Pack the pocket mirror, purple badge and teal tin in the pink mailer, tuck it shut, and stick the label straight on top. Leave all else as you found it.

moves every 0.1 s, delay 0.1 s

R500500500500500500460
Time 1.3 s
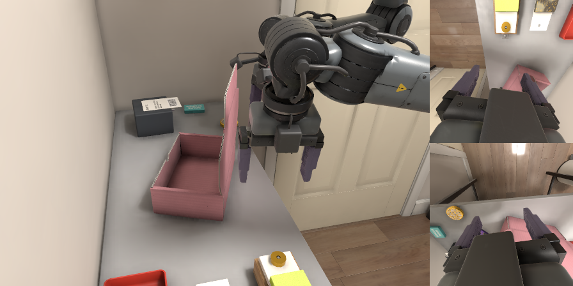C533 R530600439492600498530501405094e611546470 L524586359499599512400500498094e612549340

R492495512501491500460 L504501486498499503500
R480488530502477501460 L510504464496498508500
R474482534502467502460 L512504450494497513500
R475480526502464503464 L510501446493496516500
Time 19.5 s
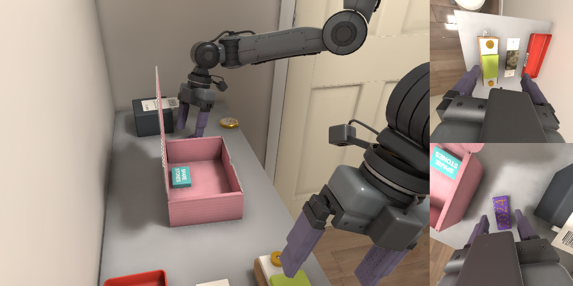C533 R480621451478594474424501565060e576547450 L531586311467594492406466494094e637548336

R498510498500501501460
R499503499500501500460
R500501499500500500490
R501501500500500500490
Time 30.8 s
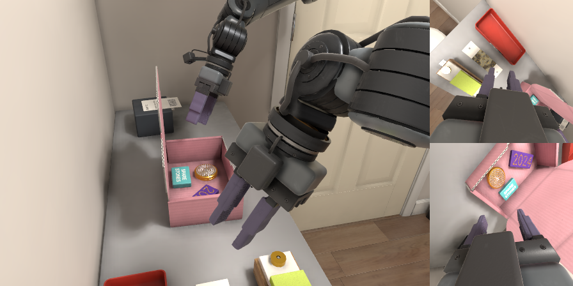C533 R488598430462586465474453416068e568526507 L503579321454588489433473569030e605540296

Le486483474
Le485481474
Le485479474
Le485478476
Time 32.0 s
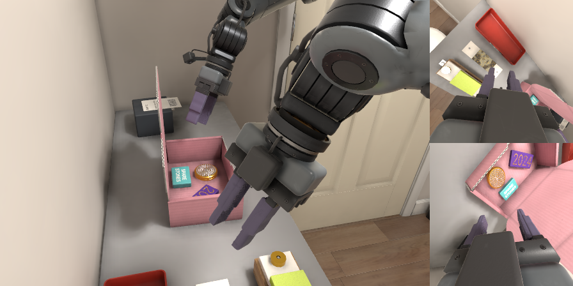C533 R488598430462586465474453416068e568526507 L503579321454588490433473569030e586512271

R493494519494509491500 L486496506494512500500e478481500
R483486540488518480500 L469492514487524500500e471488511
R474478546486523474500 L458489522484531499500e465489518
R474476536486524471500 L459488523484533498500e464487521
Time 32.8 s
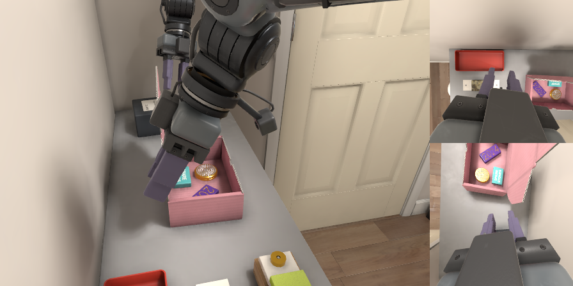C533 R471583449496586449411474463030e547515503 L478571336453588495502507600030e560496281

R484493484494516477500e456475466 L483491521491530491500
R490497489497509486500e472483474 L487491524493533489500
R496500495499504494500e487492487 L494494524495534487500
R499500498e497496498 L502497523497534487500
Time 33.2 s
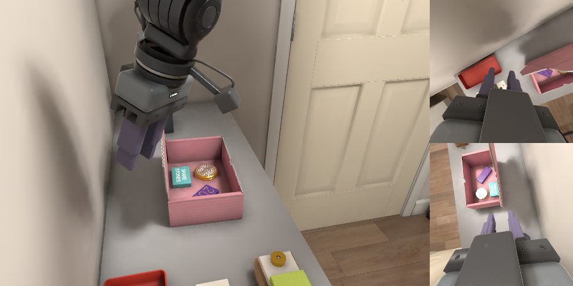C533 R465580444509581442401500484030e527503490 L470567347470595505556514582030e545486297

Re500498502 L509501521500535488500
L515505519502535489500
L517511516502535492500
L516517514502536496500
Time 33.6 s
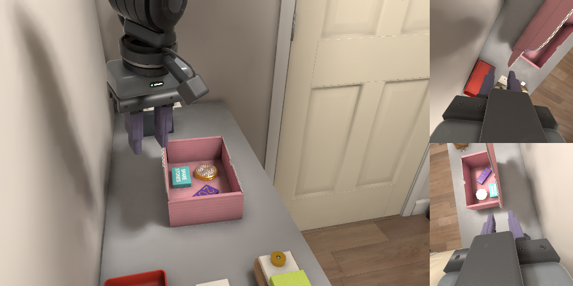C533 R465580443509581442401500484030e527503490 L475568355489598515588502547030e542483304

L512516510501528499500
L505508504500513500500
hold
hold
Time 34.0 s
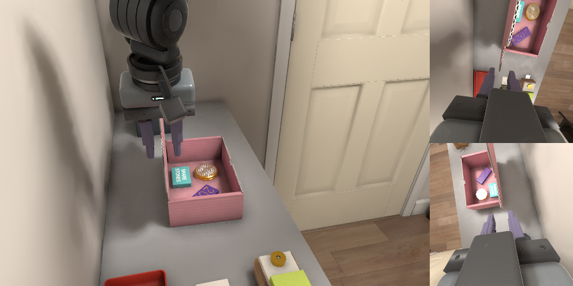C533 R465580443509581442401500484030e527503490 L479573359497598519599500516030e540484308

L500500500500500500500
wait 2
R502515489e498501497 L499518503
R503529479500500500470e496503490 L498535506500500500470
R504528480e496505487 L500534506
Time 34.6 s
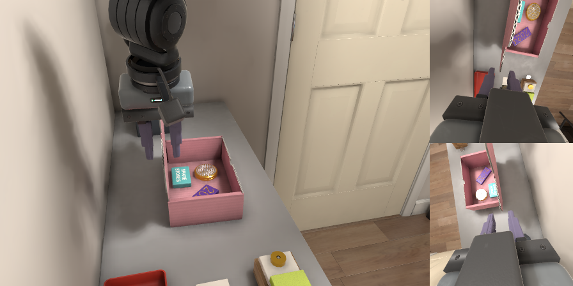C533 R465583442509581442401500484030e527503490 L478576359497598519599500516030e540486310

R502518487e498506489 L499522504
R500509494e499504494 L498511502
hold
hold
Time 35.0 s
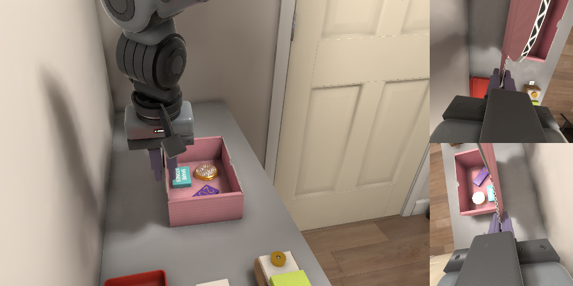C533 R466591435509581442401500484007e526505485 L478587361497598519599500516007e540491316

hold
hold
hold
R506503500500512500500 L505500502500489500500
R510503500500523500500 L510500503500477500500
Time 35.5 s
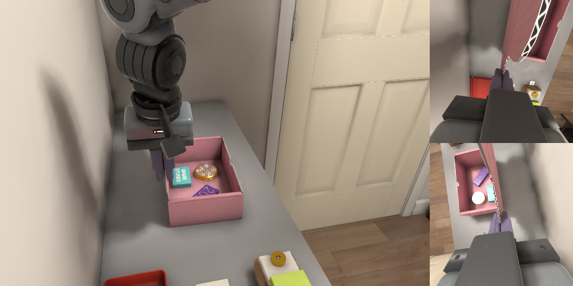C533 R466591435505581441400500491006e530507489 L478587361496598518597500523006e541492314

R515503500500527500500e548525541 L513501506501473500500
R513502498500528500500e546523530 L510501506501472500500
R512502497500528500500e541518523 L509501507500472500500
R511502495500527500500 L509501509500472499500
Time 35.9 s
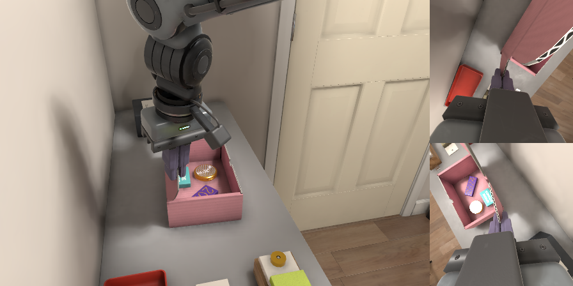C533 R471591435481581444405500532006e549516504 L483587363488598515580501560006e545497307

R511502494500527500500 L508500510500473499500
R510502492500527500500 L507500511500473500500
R510502491500528500500 L506500512501473500500
R509502490500528500500 L505500512501473500500
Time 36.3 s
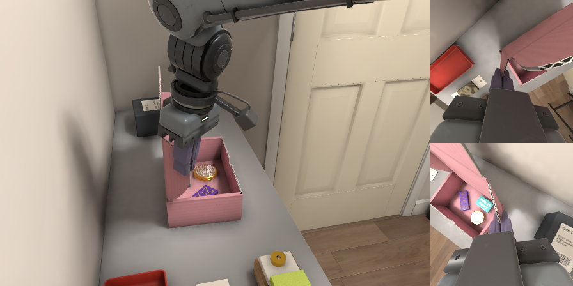C533 R476591433460581457427500568006e562521508 L486587366483598509548500588006e547501308

R507502489500527500500 L504500512500473500500e499506512
R506501489500527500500 L503500512500473500500e498505515
R505501489500527500500 L502500512500473500500e498505517
R504502489500527501500 L502500513500474501500
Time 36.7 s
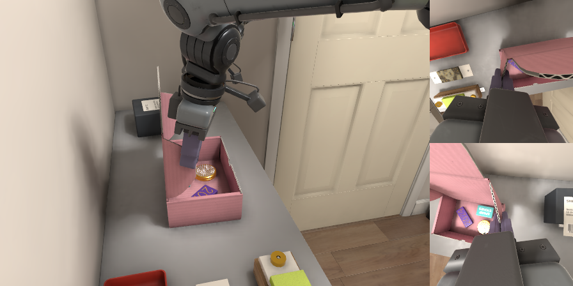C533 R478591429446581476460500592006e569528504 L488587371481598502508500600006e546504314

R505503491499522505500 L504502511500478505500
R508505493498517509500 L507504509500483510500
R510508496497513512500 L509506508499488513500
R511511499497506517500 L511509505498495517500
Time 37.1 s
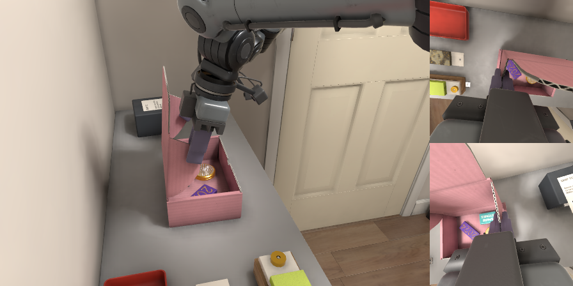C533 R481593426434575489485501599006e571531501 L490588374471596495483500599006e548507316

R511513503497500521500 L513512503497500521500
R512515504498497523500e509507494 L515515503496503523500e508502481
R511517504498497525500e512513486 L516517503495504524516e497491491
R509517504498497526500 L514519502494504525500e489486505
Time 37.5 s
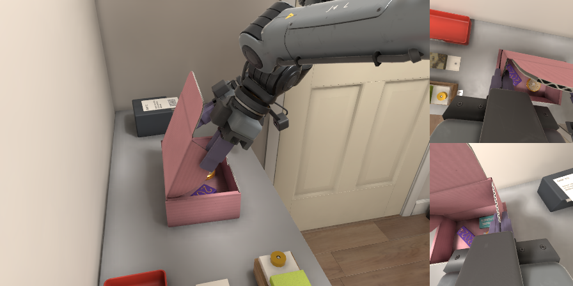C533 R485598427414549486485501599006e573532500 L495594376442581490483500599006e553512309

R508518503499498526500 L513520500494503525500e485487523
R506512501499498519500 L509515498496502518500e488491525
R504505500 Le494496513
L498500500500501502500
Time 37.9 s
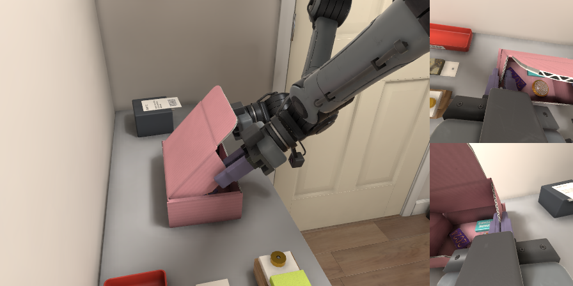C533 R488604428403519482482498598006e579540489 L500601376421559487486503599022e548507316

hold
hold
hold
L516488502
L532476505498501500500
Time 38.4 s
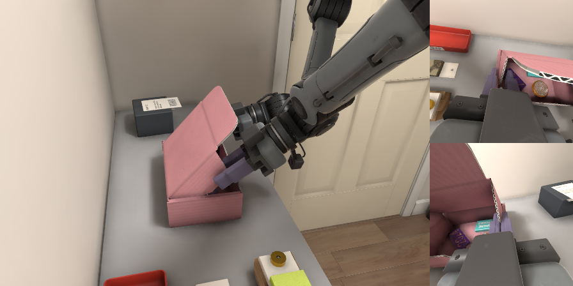C533 R488604428403519482481498598006e579540489 L501600376420559488487502599022e547506315

L537467507492505498500
L534461510486509496500
L524459511481512495500
L512459512478514494524
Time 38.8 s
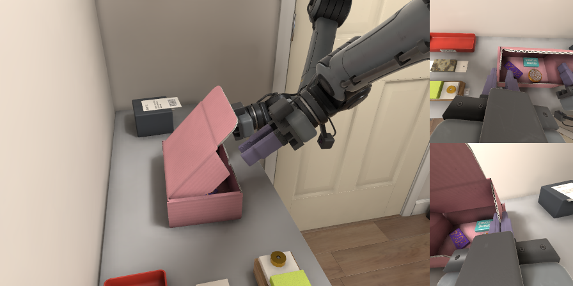C533 R488604428403519482482498598006e579540489 L515587379421560488495513599022e550508309

L501461511477514493500
L494464510477514492500
L489468510479515491500
L485472510480516489500
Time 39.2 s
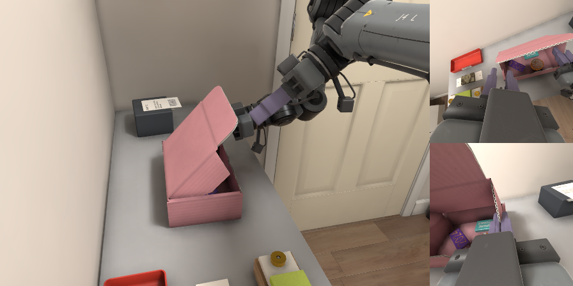C533 R488604428403519482482498598006e579540489 L516568385426565483522547585027e565525307

L481478510482517488500
L477485512484518487500
L473492514486519485500
L471499516488519484500
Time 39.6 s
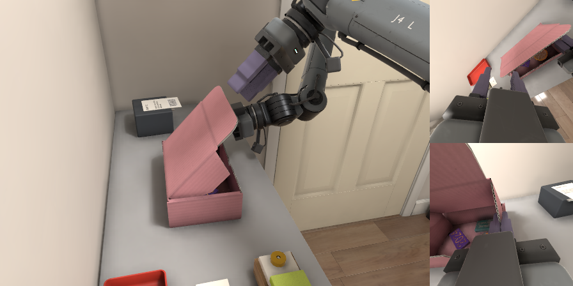C533 R488604428403519482482498598006e579540489 L508560389434573483549559564046e573534317

L469508518490520485500
L469516520492521485500
L477521519493522485500
L488522517493521487500
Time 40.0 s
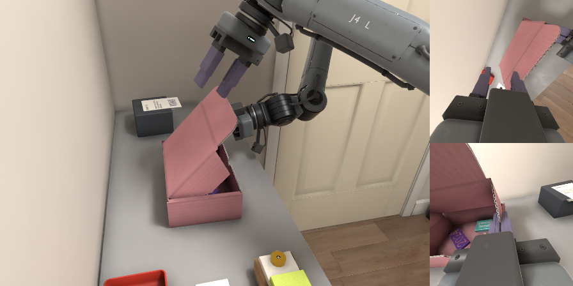C533 R488604428403519482482498598006e579540489 L495563396449585489578551536046e572535335

L502517511496513493500
R500501500500500500500 L514510506499504498500
L519511503
L516514503
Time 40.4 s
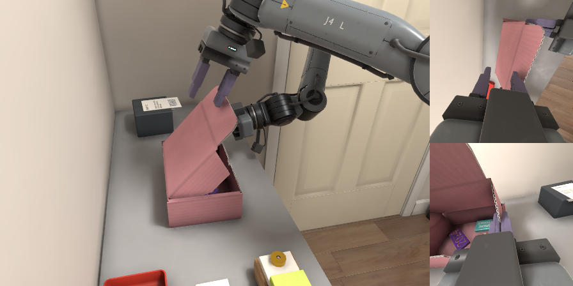C533 R488604428403519482481498598006e579540489 L496571402459591493589542516046e572535341

L512517502
L509521501
L505523501
L500524500
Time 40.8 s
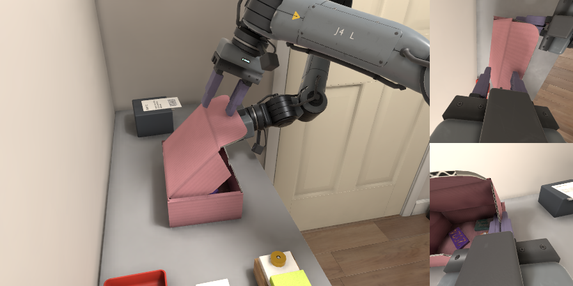C533 R489605428403519482481498598006e579541488 L501578403458591493589542516046e572535337

L495523499
L491522498
L487519497
R500499500500500500514 L485516497
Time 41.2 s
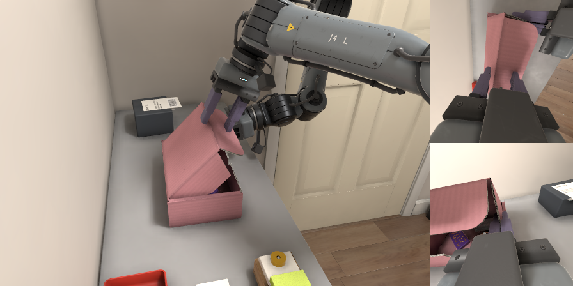C533 R488604428404519482481498598006e579540488 L498587402458591493589542516046e568532335

R500499500 L488512497
L493508498
hold
hold
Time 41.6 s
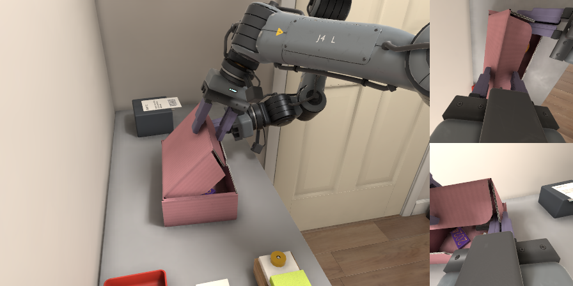C533 R488604428404519482481498598014e579540489 L495591402459591493589542516047e565530335

hold
hold
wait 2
R523495504 L499503499500502500492
R543492510498500500500 L500504499500503500490
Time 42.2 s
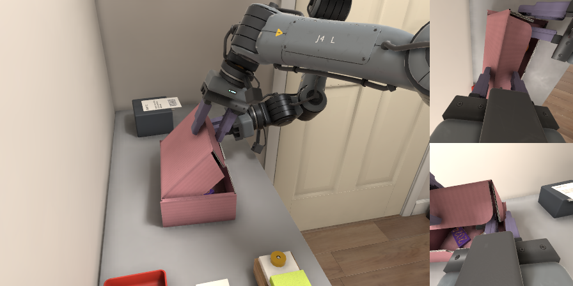C533 R488604428404519482481498598020e579540489 L495591402458591493589542516047e565530334

R538496523488501498500 L504508500500502500500
R515500534477502496507 L505509500
R489506541472502495500 L504509500500500500494
R473512541471501494500e490489515 L504510500
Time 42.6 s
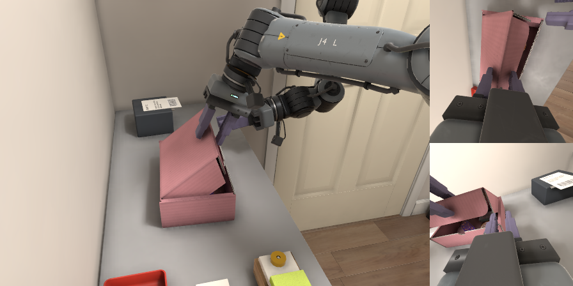C533 R502602437404519480483516597020e587536499 L496594402458591494590542513038e565530333

R468514536472501493500 L503509500
R468512532472502493500 L502508500
R473511529471503493500 L503507499
R478508529471504493500 L503507499
